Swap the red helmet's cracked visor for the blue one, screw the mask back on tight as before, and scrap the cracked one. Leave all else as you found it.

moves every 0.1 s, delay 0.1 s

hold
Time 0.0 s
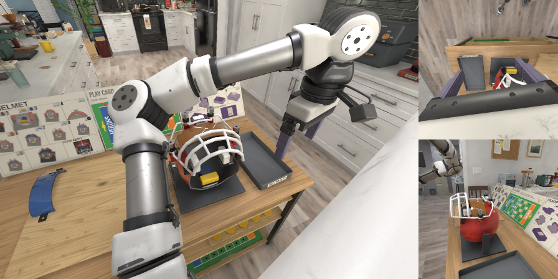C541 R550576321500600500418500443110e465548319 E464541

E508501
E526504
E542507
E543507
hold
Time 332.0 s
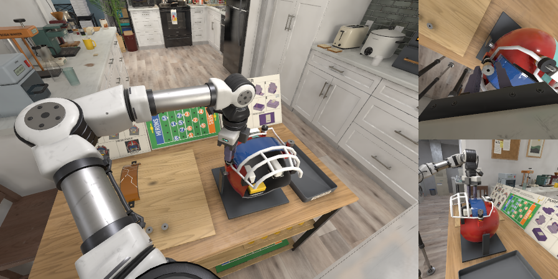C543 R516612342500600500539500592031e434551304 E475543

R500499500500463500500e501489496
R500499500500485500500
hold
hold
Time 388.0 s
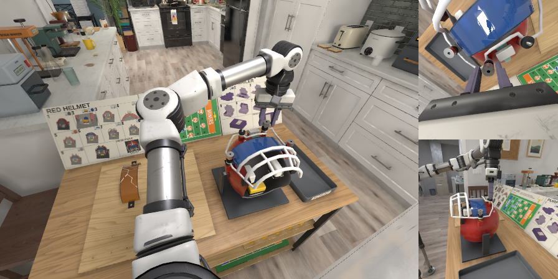C543 R550601369500600500400500499031e473558325 E475543

R500500500500438500500
R500499500500438500500e499495498
R500500500500438500500
R500500500500438500500
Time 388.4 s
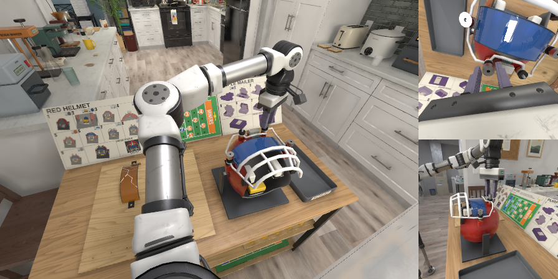C543 R550601369500600500438500422031e473554324 E475543

R500500500501439500500
R500500500501439500500
R500500500500438500500
R500499500500438499500e501493498
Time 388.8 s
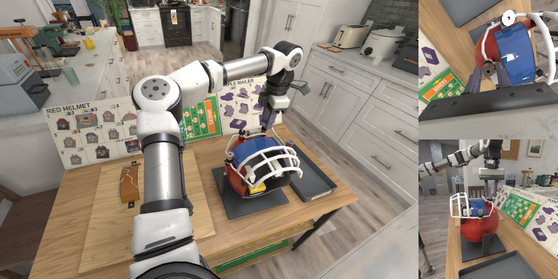C543 R550601369500600500521500402031e473550323 E475543

R500499500500439500500
R500500500500439500500e499504501
R500500500500438500500
R500501500501438500500e499500500
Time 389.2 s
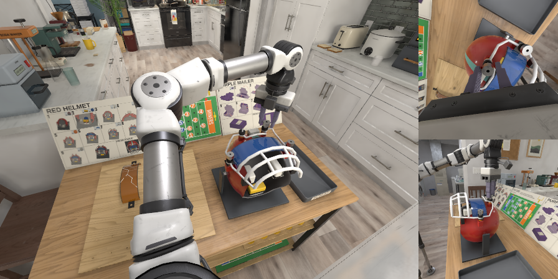C543 R550601369500600499593500464031e473549322 E475543

R500500500501438500500e499502501
R500500500500439500500
R500500500500439500500e500499499
R500499500500438500500e500501500
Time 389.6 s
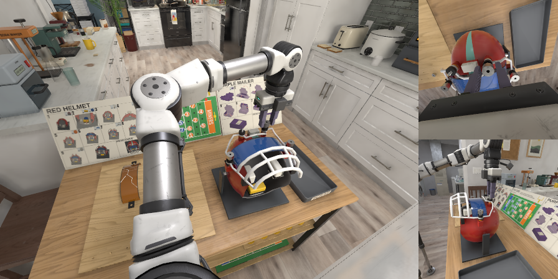C543 R550601369500600500592500540031e473549322 E475543

R500500500500438500500
R500500501500438500469e500496498
R501500500500439500500
R500500500500443500500
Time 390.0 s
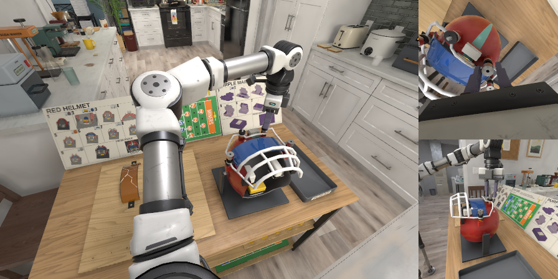C543 R550601369500600500517500599031e474547322 E475543

R500500500500463500500
R500500500500485500500
hold
hold
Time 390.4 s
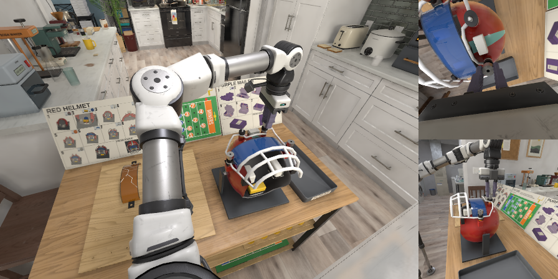C543 R550601369500600500484500599022e474545321 E475543

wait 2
R500500500500525500500e498509503
R500500500500550500500
R500500500500562500500
R500500500500562500500
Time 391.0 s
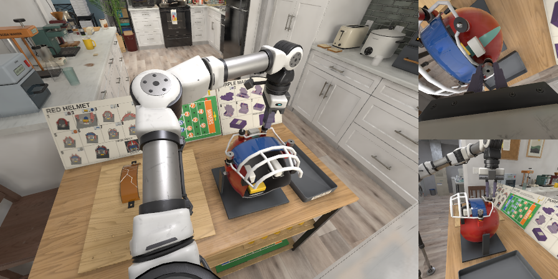C543 R550601369500600500518500598022e473547322 E475543

R500500500500562500500
R500500501500563500500
R500500501500563500500
R500500501500562500500
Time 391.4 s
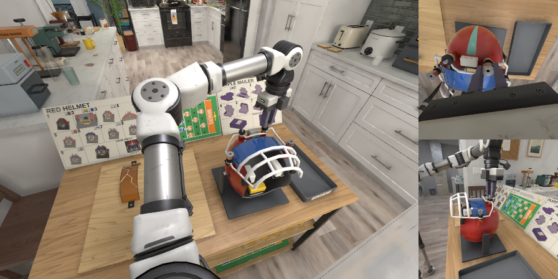C543 R550601369500600500588500548022e473552324 E475543

R500500501500562500500
R500501501500563500500
R500501501500563500500
R500501501500563500500
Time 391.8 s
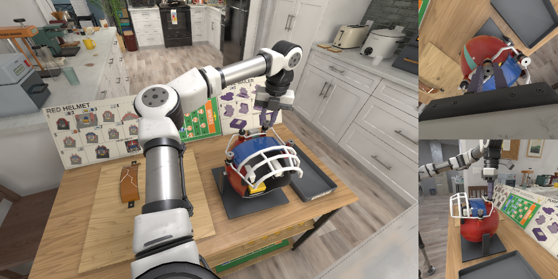C543 R550601369500600500592500461022e472556325 E475543

R501501501500563500500
R501501500500561500500
R501501500500552500500
R501501500500542500500
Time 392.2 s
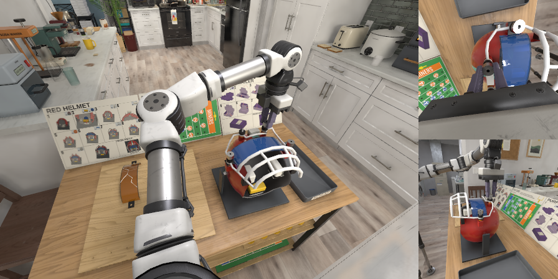C543 R550601369500600500528500404022e473559326 E475543

R501501500500537500500
R501501500500537500500e501494499
R501501500500537500500
R501501500500536500500
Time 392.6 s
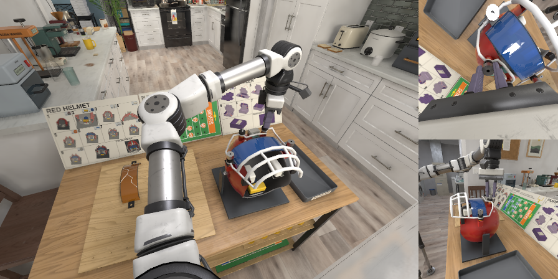C543 R550601369500600500471500404022e473560326 E475543

R501501500500536500500
R501501500500536500500
R501501500500536500500
R501501500500536500500
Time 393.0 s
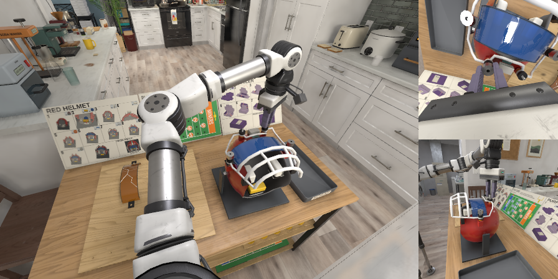C543 R550601369500600500428500431022e473560326 E475543

R501500500500537500500e499498499
R501500500500537500500e500491498
R500500499500536500500
R500500499500534500500
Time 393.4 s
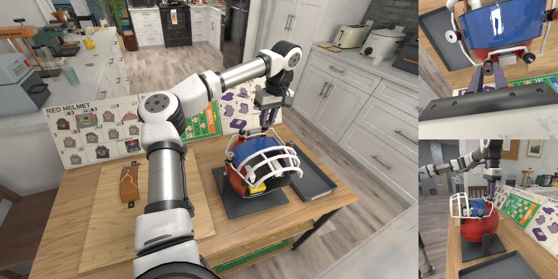C543 R550601369500600500403500477022e473559326 E475543

R500500499500527500500
R500500500500497500500
hold
hold
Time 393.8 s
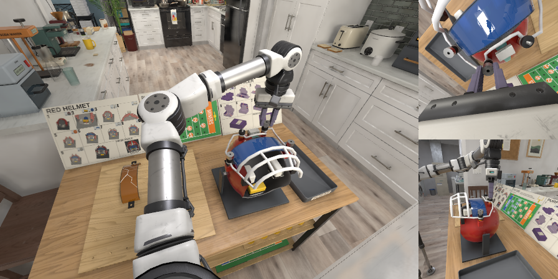C543 R550601369500600500400500505022e473560326 E475543

hold
hold
R500500500500506500500
R500500500500513500500
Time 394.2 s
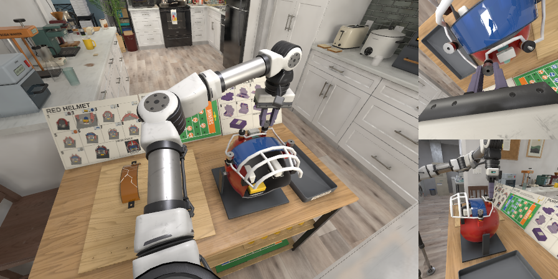C543 R550601369500600500400500499022e473559326 E475543

R500500500500517500500
R500500500500517500500
R500500500500512500500
hold
